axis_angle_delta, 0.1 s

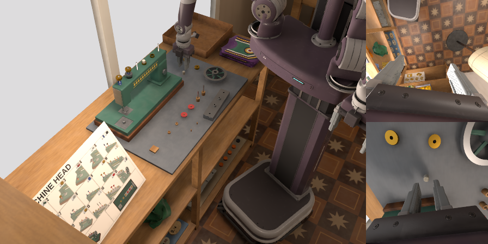R 197 -541 73, 1 0 -100, -34 94 0, 28. L 293 358 432, 0 0 -100, 0 100 0, 94. Base. Camera 1072 623 1230, -41 -55 -73, -80 60 -1

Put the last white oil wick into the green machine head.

right position: -0.3 -0.3 -0.6; rotation: -1.00 0.09 -0.03 0.5
left position: 0.0 0.0 0.0
base: 0.0 0.0 0.0
